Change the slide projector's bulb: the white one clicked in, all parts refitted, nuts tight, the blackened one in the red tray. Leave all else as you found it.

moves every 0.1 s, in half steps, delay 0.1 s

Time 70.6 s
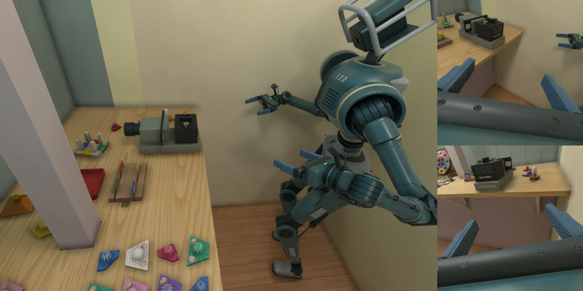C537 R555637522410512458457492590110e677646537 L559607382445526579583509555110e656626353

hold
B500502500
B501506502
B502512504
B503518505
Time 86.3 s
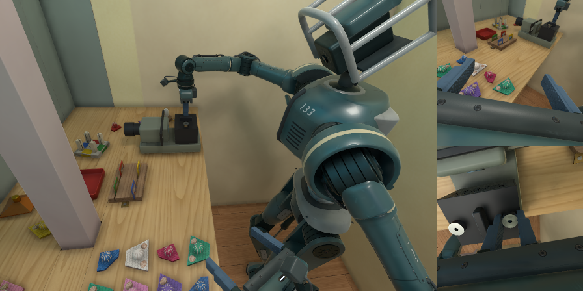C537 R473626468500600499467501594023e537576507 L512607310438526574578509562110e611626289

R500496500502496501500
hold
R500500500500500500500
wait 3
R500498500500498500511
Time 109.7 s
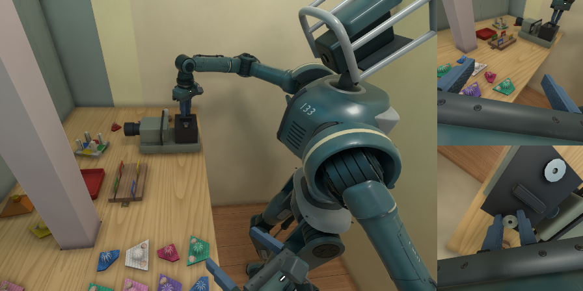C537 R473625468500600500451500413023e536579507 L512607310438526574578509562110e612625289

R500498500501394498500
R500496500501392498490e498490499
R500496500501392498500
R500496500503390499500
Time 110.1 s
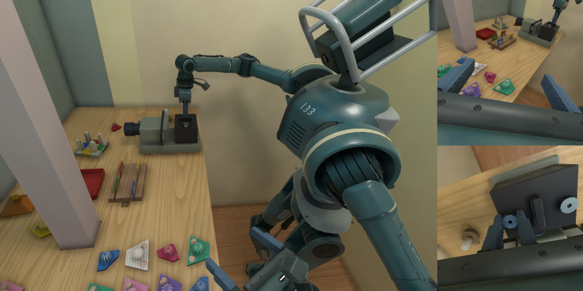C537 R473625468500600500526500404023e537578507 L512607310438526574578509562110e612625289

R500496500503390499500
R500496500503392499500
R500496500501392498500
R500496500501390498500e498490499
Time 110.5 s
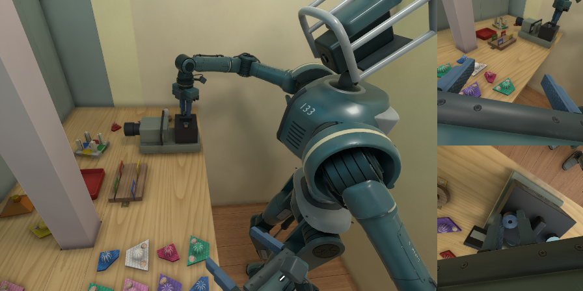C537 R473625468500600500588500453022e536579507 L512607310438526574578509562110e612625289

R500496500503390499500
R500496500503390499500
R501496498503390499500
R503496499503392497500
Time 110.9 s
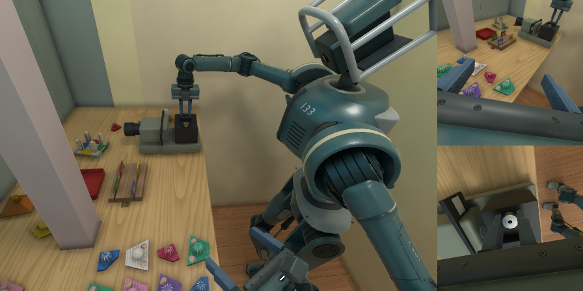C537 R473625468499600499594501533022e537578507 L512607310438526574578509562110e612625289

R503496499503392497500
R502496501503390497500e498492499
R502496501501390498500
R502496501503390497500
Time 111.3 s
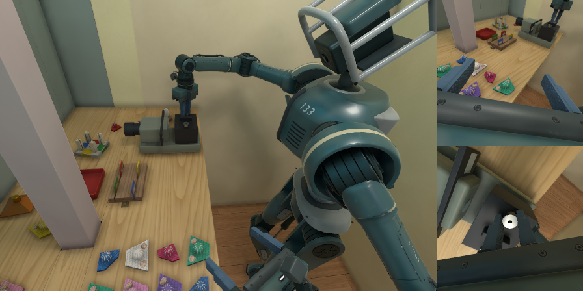C537 R473625468499600499540501592022e537577507 L512607310438526574578509562110e612625289

R502496501503390497500
R502496501503398499500
R502494501503438499500
R502494501503478499500
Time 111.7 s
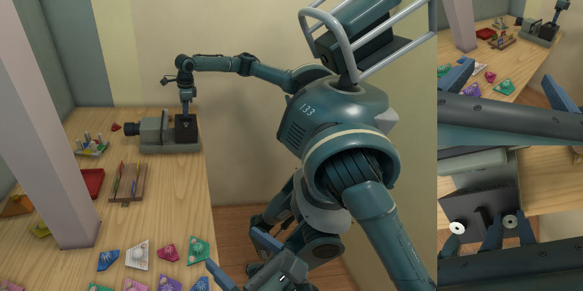C537 R473625468500600499466500594022e536578507 L512607310438526574578509562110e612625289

hold
hold
R502498501500500500500
hold
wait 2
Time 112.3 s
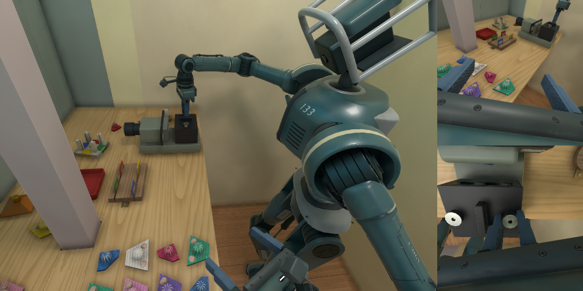C537 R473625468500600500462500592022e536578507 L512607310438526574578509562110e612625289

R500500500500500500500
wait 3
R502500501500500500511
R502498501
R502496501500506500500
R500496500500544500500
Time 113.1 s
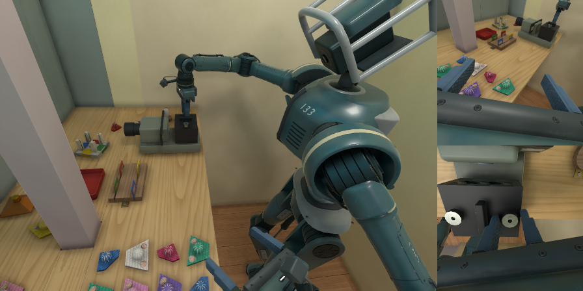C537 R473625468500600500463500593033e536578507 L512607310438526574578509562110e612625289

R500500500499586502500
R500502500499604502500
R500500500499608502500e498496499
R500500500500610500500
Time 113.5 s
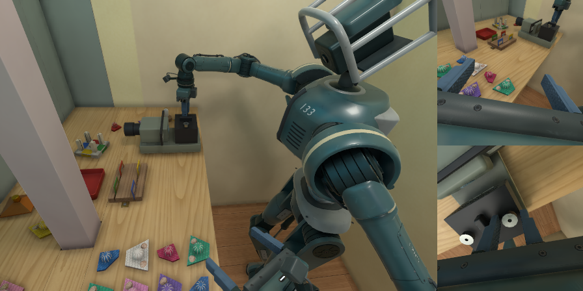C537 R473625468500600500533500594033e536578507 L512607310438526574578509562110e612625289

R500500500499610502500
R500502500499610502500
R500500500499608502500
R500500500499608502500e500500500
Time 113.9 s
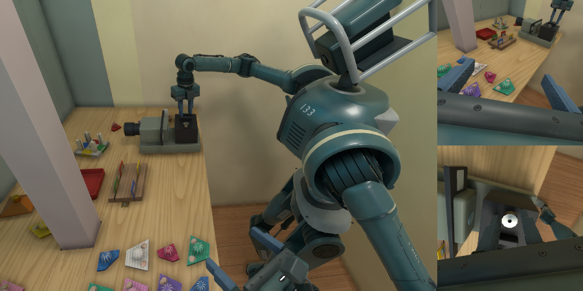C537 R473625468500600500592500540033e536579507 L512607310438526574578509562110e612625289

R500500500499610502500
R500500500497610501500
R500502500498608499500e500498500
R500502500500608500500
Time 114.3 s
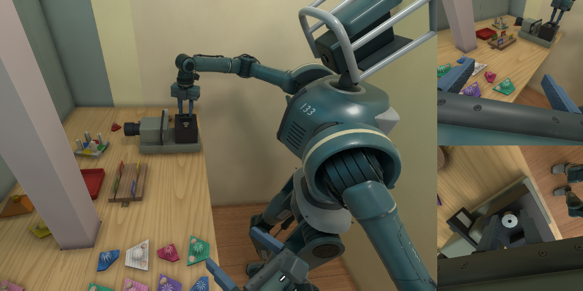C537 R473625468500600500592500460033e536579507 L512607310438526574578509562110e612625289

R501500498499610502500
R501500498499610502500
R499500502499610502500e500502500
R500500500499608502500
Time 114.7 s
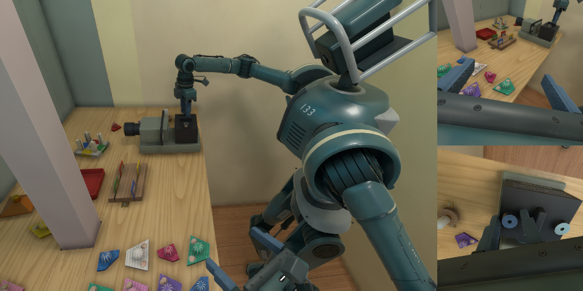C537 R473625468500600500533500406033e536580507 L512607310438526574578509562110e612625289

R500500500499608502500
R500502500497610501500e498496499
R500502500497602501481
R500500500499566502500
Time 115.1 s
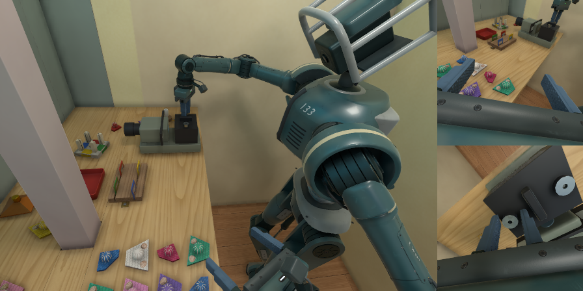C537 R473625468500600500456500410029e536580507 L512607310438526574578509562110e612625289

R500500500500518500500
R500498500501460498500
R500498500501414498500
R500496500501394498492
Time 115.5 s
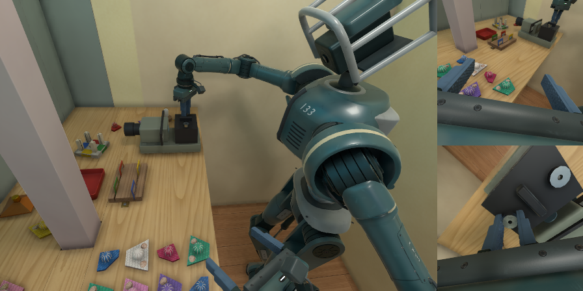C537 R473625468500600500476500403022e536580507 L512607310438526574578509562110e612625289

R500498500503392499500
R500498500500392500500e501490503
R500500500501390498500
R500498500501390498500
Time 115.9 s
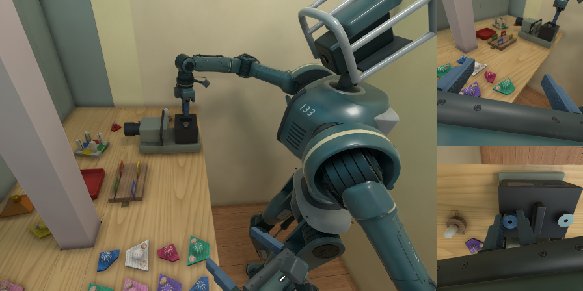C537 R473625468500600500554500416022e536579507 L512607310438526574578509562110e612625289

R500500500501390498500
R500500500501392498500
R500500500503392499500
R500500500500390500500e503492503
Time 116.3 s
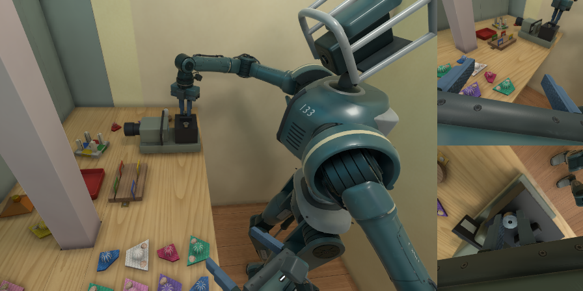C537 R473625468500600500598500482022e536579507 L512607310438526574578509562110e612625289

R500500500500390500500
R500500500501390498500
R500500500501392498500
R500500500501392498500
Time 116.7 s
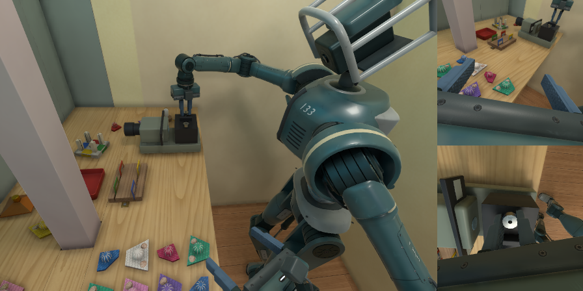C537 R473625468500600500580500560022e536579507 L512607310438526574578509562110e612625289

R502500501503390499500
R500500500501390498500e500496500
R500500500501390498500
R502498501501392498500
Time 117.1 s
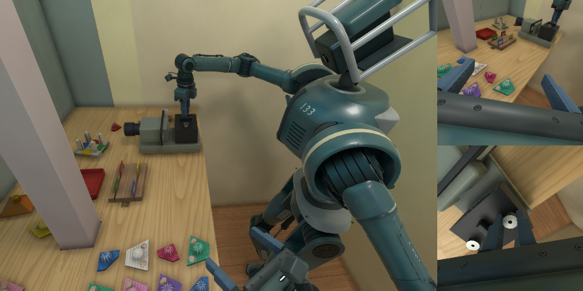C537 R473625468500600500510500599022e536578507 L512607310438526574578509562110e612625289

R502498501500398500500
R502498501500436500500
hold
R500500500501496498500
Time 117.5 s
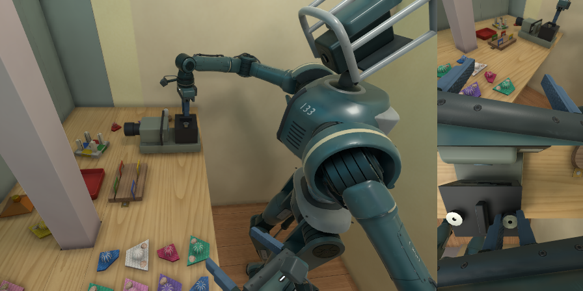C537 R473624468499600500462500593022e536579507 L512607310438526574578509562110e612625289

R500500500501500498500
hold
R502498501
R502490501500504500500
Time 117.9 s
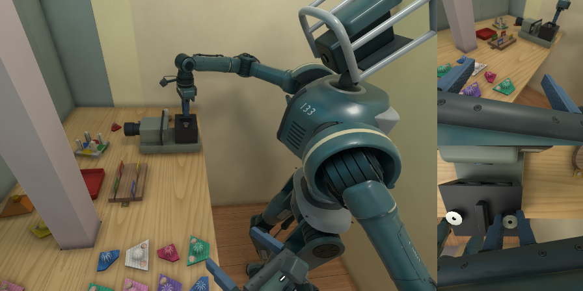C537 R473624468500600500462500593022e536579507 L512607310438526574578509562110e612625289

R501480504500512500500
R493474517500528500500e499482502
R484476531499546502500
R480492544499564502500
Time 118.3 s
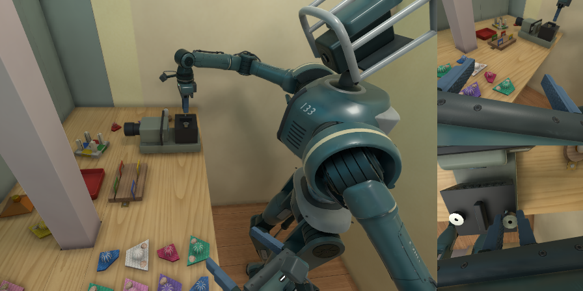C537 R472620472500600500482500598022e536576507 L512607310438526574578509562110e612625289

R478510550500578500500
R479520548500584500500
R481524542501584503500
R482526536501584503500e500504500 Le501500498
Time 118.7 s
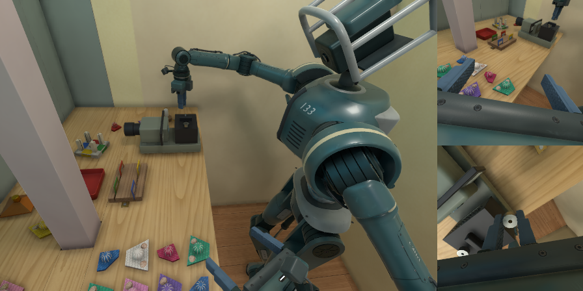C537 R467623482500600500542500591022e536578507 L512607310438526574578509562110e612625289

R483526535499586502500
R486528533499586502500
R487530529499584502500
R488534526500584500500
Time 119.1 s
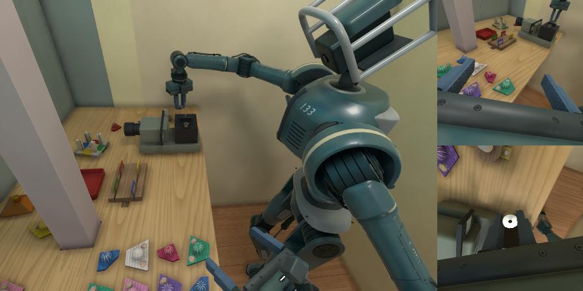C537 R464630489500600500588500548022e536580507 L512607310438526574578509562110e612625289

R488536524500586500500
R489540522499586502500e497512497
R492542520499584502500e497514497
R493546517500584500500e498520493
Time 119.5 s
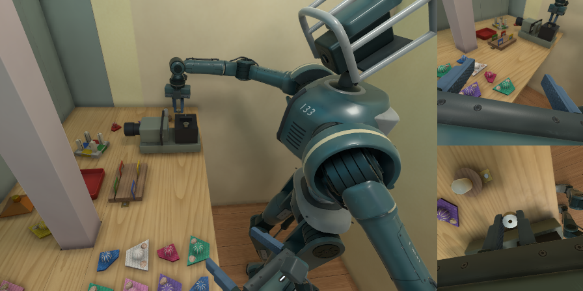C537 R462638494500600500599500485022e535583506 L512607310438526574578509562110e612625289

R494552513500584500500e496520492
R495556511501580503500
R495558509501572503500
R496550505500554500500
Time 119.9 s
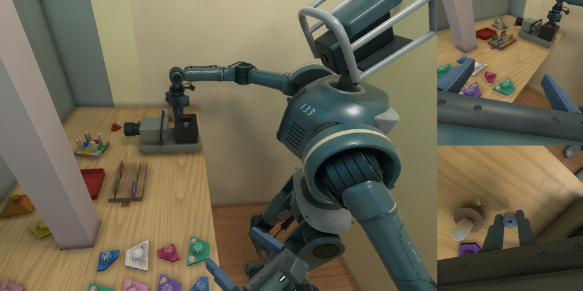C537 R461650497500600501574500432022e535588504 L512607310438526574578509562110e612625289

R497538501500534500500
R500526500500516500500
R500516500
hold
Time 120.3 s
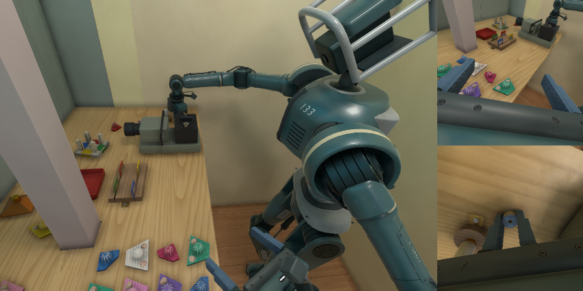C537 R460656497500600500562500421022e534591503 L512607310438526574578509562110e612625289

hold
hold
R500500500500500500500
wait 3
R500500500500500500512
hold
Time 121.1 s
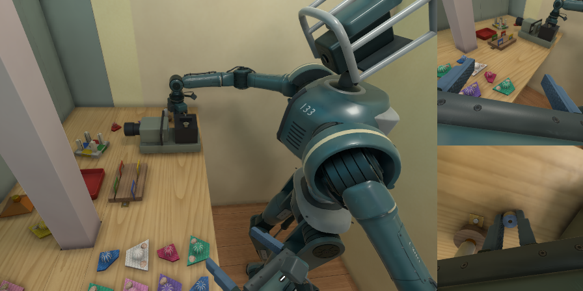C537 R460656497500600500561500421022e534591503 L512607310438526574578509562110e612625289

hold
hold
R500498500
R500490500
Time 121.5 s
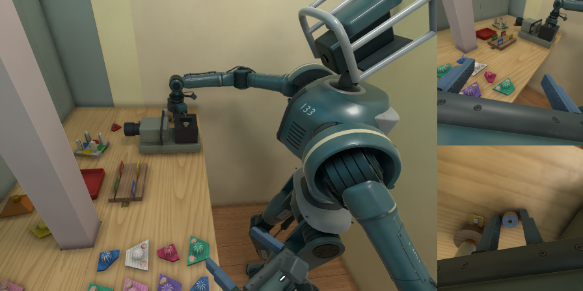C537 R460656497500600500561500421034e534591503 L512607310438526574578509562110e612625289

R501472498500510500500
R503448497500528500500
R505428491500548500500
R505418485499568502500
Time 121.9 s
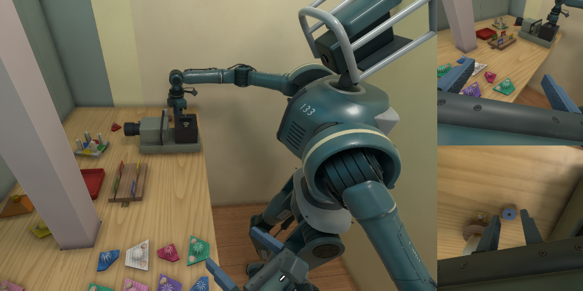C537 R461646496500600500544500410034e535588504 L512607310438526574578509562110e612625289

R507420477499582502500
R511430470500586500500e503474505
R513440464500586500500e497476501
R512450460500586500500e500484500
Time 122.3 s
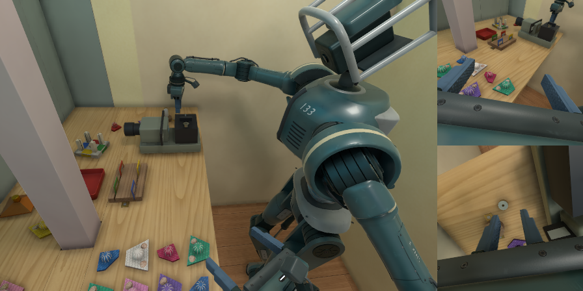C537 R463630490500600500484500401034e535582506 L512607310438526574578509562110e612624289

R514458454499588502500e496488499
R516464448499588502500e498488499
R517468447499588502500
R519478445498586499500
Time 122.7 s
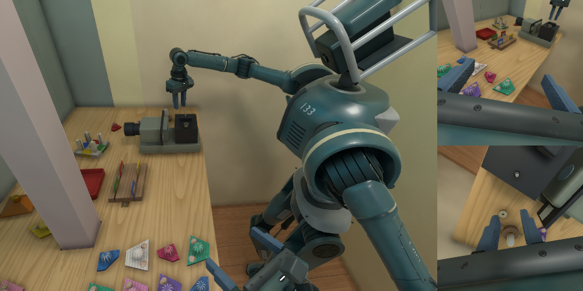C537 R466622479500600501427500432034e535580505 L512607310438526574578509562110e612625289

R518482441497586501500
R520486437499588502500
R521488433499588502500e487494488
R523490427499586502500e487480488
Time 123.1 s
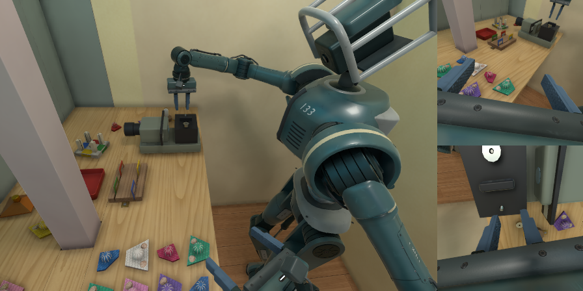C537 R471618465500600501401500490034e532580503 L512607310438526574578509562110e612625289

R524490424499582502500e483482482
R523496426498570499500e481492480
R520504437498554499500e483502480
R512512460499534502500
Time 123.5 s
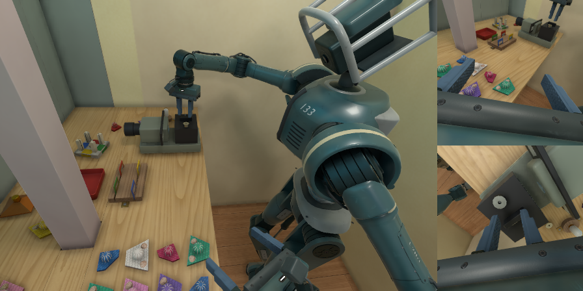C537 R475617450500600501409500541034e529578499 L512607310438526574578509562110e612625289

R506514481499516502500
R502508494498506499500
hold
hold
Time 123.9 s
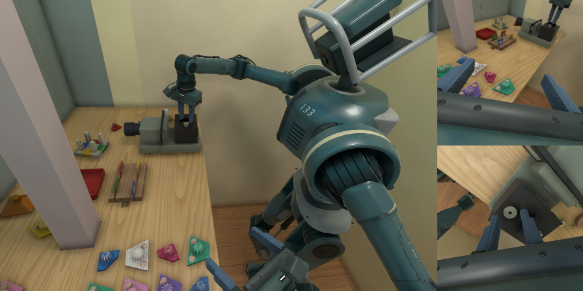C537 R476619447500600500412500548034e528579498 L512607310438526574578509562110e612625289

R498508499
R498518499500498500500
R498526499
R501528498
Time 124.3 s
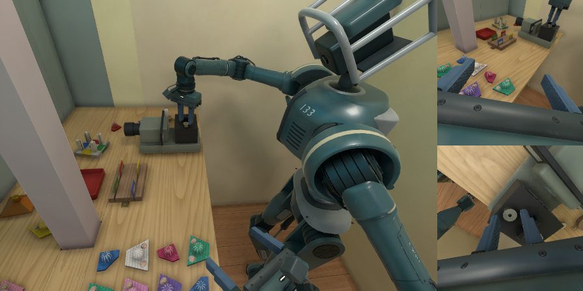C537 R476622447500600500412500547034e528580498 L512607310438526574578509562110e612625289

R501524498
R500516500
R499508502
hold
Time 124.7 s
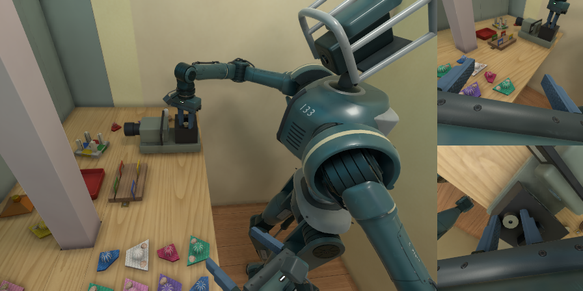C537 R476626447500600500412500547034e528582498 L512607310438526574578509562110e612625289

R500500500
R500500500500500500481
hold
R500502500
hold
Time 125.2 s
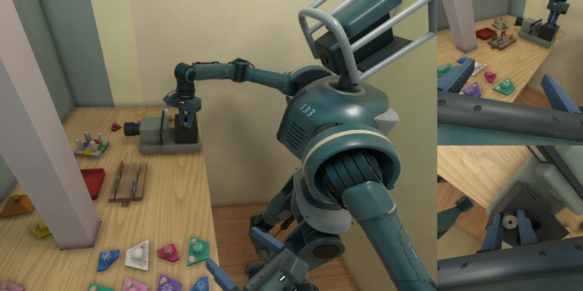C537 R476626447500600500412500547023e528582498 L512607310438526574578509562110e612625289

hold
R500502500500492500500
R500502500500478500500
R500502500502454501500
R500502500503436499500
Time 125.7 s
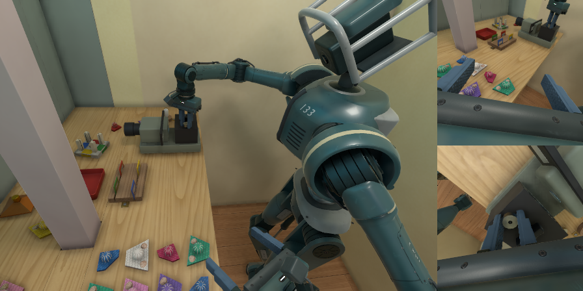C537 R476626447500600500407500536023e529582498 L512607310438526574578509562110e612625289

R500502500503454499500
hold
R500502500500496500500
hold
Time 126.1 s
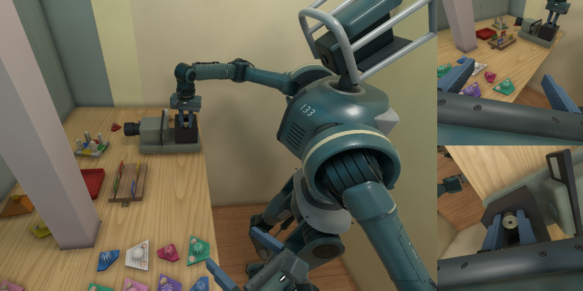C537 R476626447500600500401500511023e528582498 L512607310438526574578509562110e612625289

hold
R500500500500454500500
R500500500501408498500e500494500
R500498500501392498500
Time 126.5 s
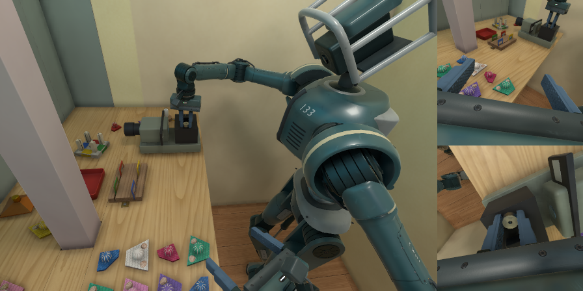C537 R476626447500600500401500487023e529582499 L512607310438526574578509562110e612625289

R498498499501390498500
R498498499503390497500
R498498499503390497500e497492497
R498498499503388497500
